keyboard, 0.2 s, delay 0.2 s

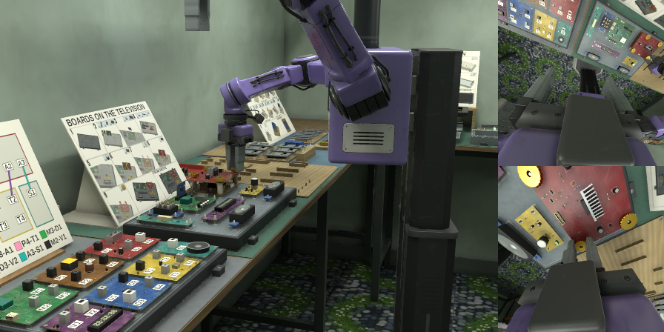R -37 380 1765, 0 100 0, -77 0 64, 21. L -107 -12 1342, 0 100 0, 13 0 99, 94. Base. Camera 1275, 0 21 98, 100 -1 0

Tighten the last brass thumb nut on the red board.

R> e26 x21
